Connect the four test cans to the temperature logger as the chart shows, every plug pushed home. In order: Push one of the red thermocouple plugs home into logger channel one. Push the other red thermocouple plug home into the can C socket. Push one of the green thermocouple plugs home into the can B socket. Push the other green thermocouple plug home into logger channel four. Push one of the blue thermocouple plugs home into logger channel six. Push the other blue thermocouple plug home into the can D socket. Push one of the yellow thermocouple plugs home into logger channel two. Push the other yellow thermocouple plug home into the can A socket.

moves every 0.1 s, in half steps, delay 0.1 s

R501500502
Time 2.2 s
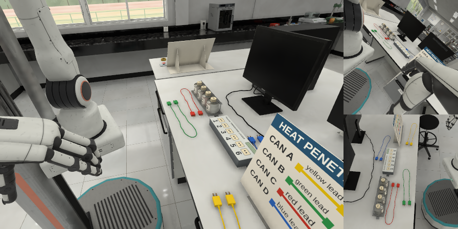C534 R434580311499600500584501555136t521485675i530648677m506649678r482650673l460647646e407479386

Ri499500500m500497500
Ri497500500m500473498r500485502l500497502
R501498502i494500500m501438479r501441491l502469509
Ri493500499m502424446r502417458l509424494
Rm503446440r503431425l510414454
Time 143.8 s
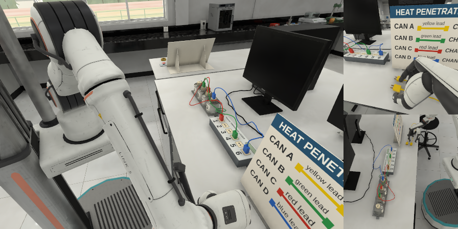C534 R532635330494583556600500510024t521535676i522598678m509562606r486557594l470556584e454513341

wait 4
R499498503
R500500504
hold
hold
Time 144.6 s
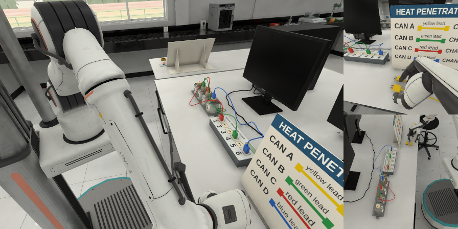C534 R532636330494583556600500510024t521535676i522598678m509562606r486557594l470556584e454513341

hold
R506508508t500504500i500496500
R512520512498498501500i500496499m500500499r500500499
R508524509t500501500i500499500m500501500r500501500
R502522504t500502500i500498500
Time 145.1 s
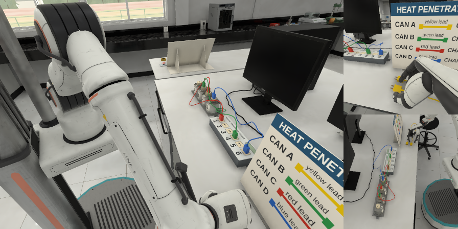C534 R534638332494583556599500511020t521537676i522595678m509561605r486557594l470556584e456514341

R498516501t501508498i501492498m500500497r500501497l500500498
R498514501t500501500i499500500m500499500r500499500l500499500
R499512503t500505499i500495499m500500499r500500499l500500499
R499512503t500509498i500492498m500500496r500500496l501501497
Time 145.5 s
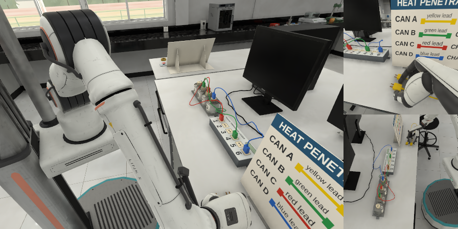C534 R534642332494583555599500511014t522542676i522592677m509561604r486557593l470555584e457517340

R499514503t499498501i500502501m500500501r500500501l501500501
R499518503t498501500i499500500m500500501r500500501l501500501
R497518503t498507499i500495499m500500498r500501498l500500498
Rt498512497i501490497m500500495r500500496l501500496
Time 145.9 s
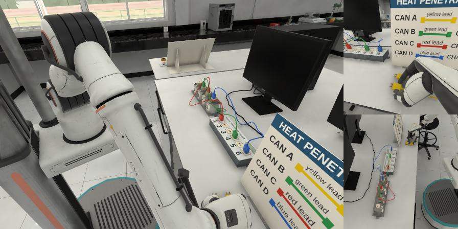C534 R535643331494583555599500511009t525544675i523587676m509561604r486557593l470556583e458517339

R496512506r500500496l501501496
R496504506t498513496i501489497m500500496r500500496l501501497
R496498506t497512497m500500496r500501496l501501497
R498492505t498512497m500500496r500501496l500501497
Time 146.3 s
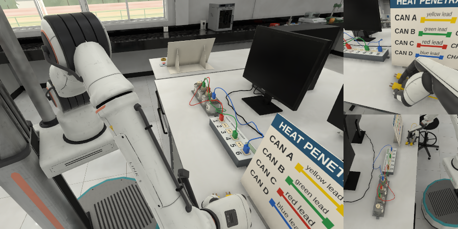C534 R534643331494583555599500511007t525546675i523587676m509562597r486557587l470557578e457517340

R499482503t499512497i501488497m500500496r499501496l500501497
R499472503t500507498i500493498m500500496r499501496l500501497
R498468501t501503500i500497500m500500496r499501496l500501497
R498470501m500501497
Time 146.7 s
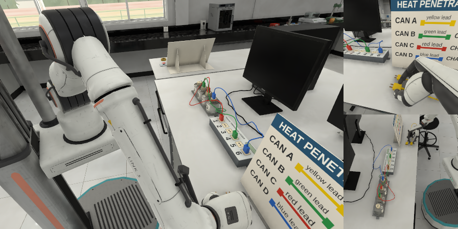C534 R534639332494583555599500511007t523546675i522587677m509562592r486558582l470558574e456514342

R500476500m500502498r500502498l500501498
R499484503t501506499i500494499m500502498
R499492503r500502499
hold
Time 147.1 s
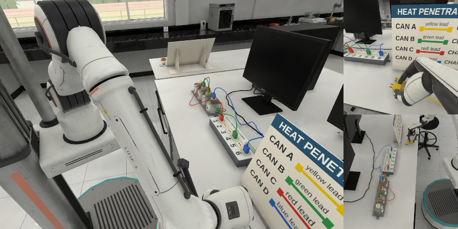C534 R534635332494583555599500511009t523545676i522588678m509564589r486560580l469559572e455512343

Rt501507498i501493498
hold
R499496503
R499482507498498496500
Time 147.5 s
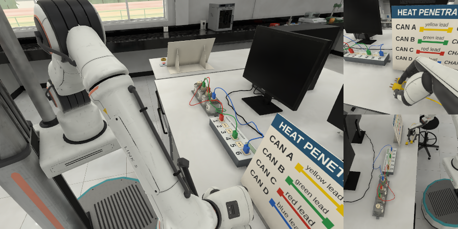C534 R534634332494583555599500511009t523546676i522587678m509564588r486561579l469559572e455512343

R499468518497492493500t501506499i501494499m500500501l500500501
R500464539491482484500i501495499r499500500
R499466562484474474500t501505499r500500501
R497472578481468467500m500500501
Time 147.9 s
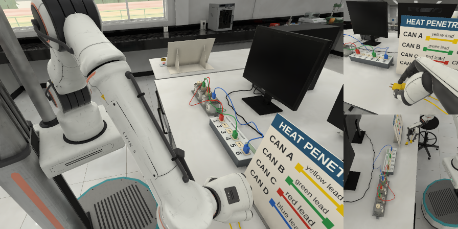C534 R535628340498588548597489523009t524546676i522588678m510564589r486561580l468559573e452505349

R496480585480464465500t501506498i501493498
R496486591480462463500t501508498i501491497
R495488594480462463500t501509498i501490497r499501499
R494488596480462463500t501511497i501490497
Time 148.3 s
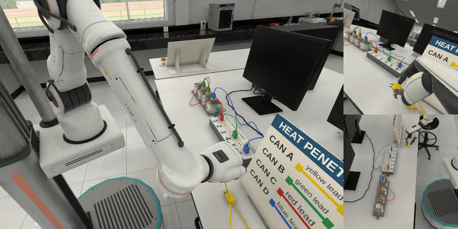C534 R535625356510593535583473549008t524546676i522587677m510564590r486561580l468559573e451500356

R493488595480464463500t501512497i502489497m500500499
R492488597481466462500t501513497i502488497
R491488600481466462500
R493488599481464462500
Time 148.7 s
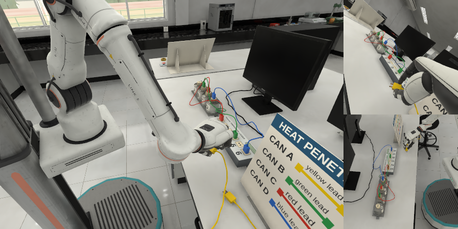C534 R535622379531592522553463576008t524546677i522587678m510564589r485561580l468559573e447492369

R496488596479464461500
R500488594478464459500
R504486590480466459500
R509486586478466459500
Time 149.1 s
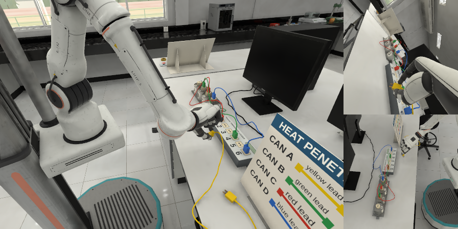C534 R537619399553583517520468593008t524546677i522587678m510564589r485561580l468559573e446489378

R514486581477466458500
R519488574477466458500
R527492567477468458500
R532500558480474463500
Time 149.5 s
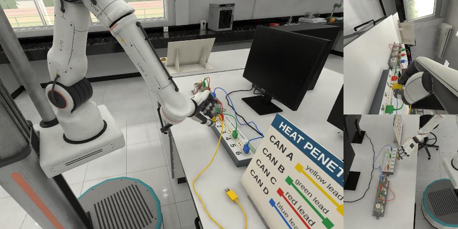C534 R543615416572567518489486598008t524546677i522587678m510564589r485561580l468559573e446488384

R534510548482478469500
R533520531489486481500
R530526519495492489500
R522522510
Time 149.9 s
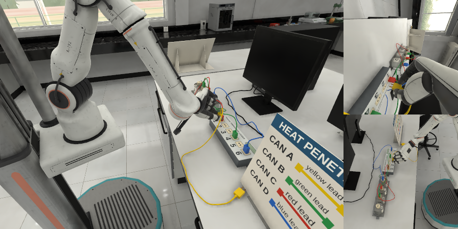C534 R551619424580556520476499597008t524546677i522587678m510564589r485561580l468559573e454492387

R513516505
R504508500
R502502499t501508498i501492498l501500499
Rt500504499i500495499l501500500
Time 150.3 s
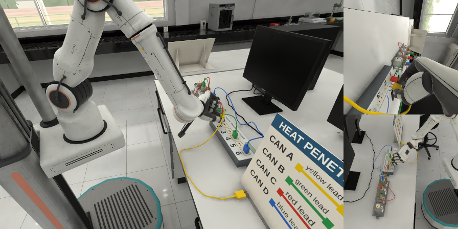C534 R553621424580556521476499597008t524546677i522587678m510564589r485561580l468559573e457494387

Rm500500501
Rm500500502r500500501l501499501
Rr500499501
hold
hold
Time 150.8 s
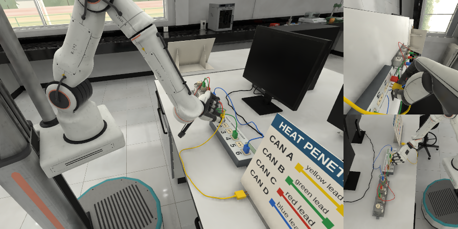C534 R553621424580556521476499597009t524546677i522588678m510563590r486560581l469559573e457494387

R499498498
hold
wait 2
R508506503497500499500t500506498i501493497
R518512507495500498500r500501499
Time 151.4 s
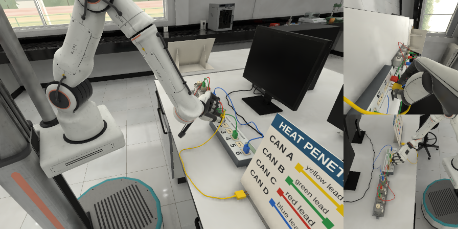C534 R553621424581556521476499597009t524546677i522588678m510563590r486560581l469559573e458495387

R523512507493498499500t500508498i501491498m499500499l500501499
R520506506493498499500t500511498i501490498
R511504504t501512497i502489497
R503506501t500510497i501490497m500501499r500501499
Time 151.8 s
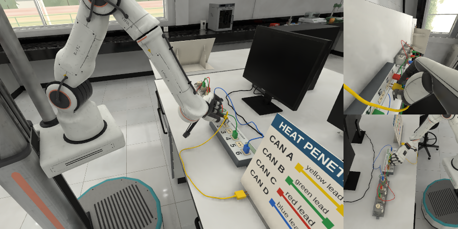C534 R558624426581556519475504597008t524546677i522586678m509563589r486561580l468559572e460497388

R499506498t498509497i501493498
R497506499t498509498
R498506501
R498506501
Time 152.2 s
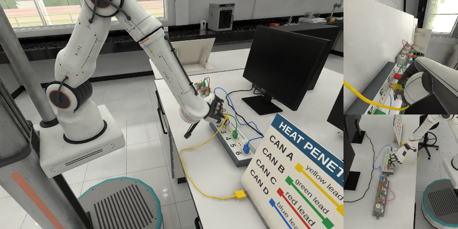C534 R558625426581556519475504597009t523546677i522587678m509564589r486562579l468560572e461497388

R498504496t501510497i501492498
R499504494t502512497i502490497
R498504501t502513497i502488497
R497504508t502515496i502486496
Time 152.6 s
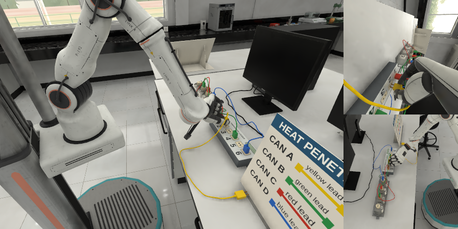C534 R558626425581556519475503597008t521546677i522587678m509564589r486562579l468560572e462498388

R499506503t503516495i502485495
R501506493t504518495i502483495
R499506498500500500500t505518495
R498506505
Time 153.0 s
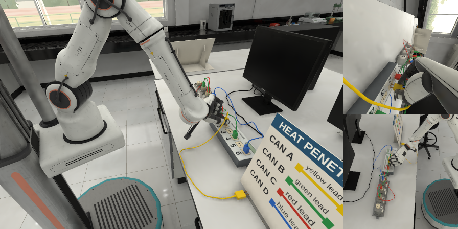C534 R558627425581556519475504597000t522555674i523577675m509564588r486562579l468560572e463498388

R501500502t500508498i501494498
R499500494t498492503i499508503m500498517r500496514l502496512
R498500496t498496503i499505503
Rt499498502
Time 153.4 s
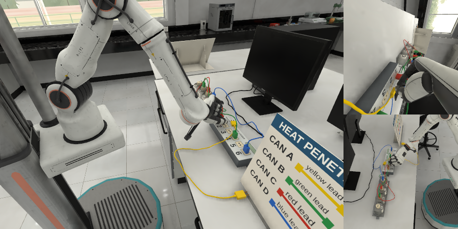C534 R558628425581556519475504597000t522555675i523579677m509562598r486558587l470556579e463499387

Rt500503501i500498501l500500503
Rt500505500i500496500
R493494499t500495500i500503500
R481484495
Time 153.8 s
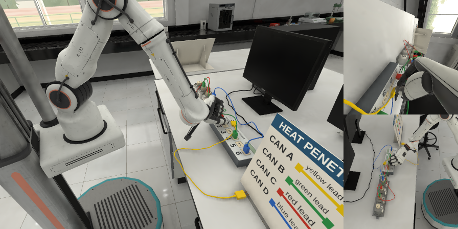C534 R558627425581556519475504597000t522557677i523578678m509562605r486558593l470556585e463498388

R466468491t500494500i500504500
R453448488t500493500i499506500
R455434491503508503500t500489500i499511500
R466428502508524509500t500485500i499515500
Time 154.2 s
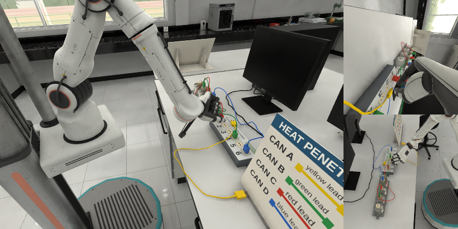C534 R550619423581555518476503597004t522548677i523585678m509562605r486558593l470556585e451490388

R479434511514540516500i499511500
R491454519518552521500
R501472522523558523500
R509482520527558521500
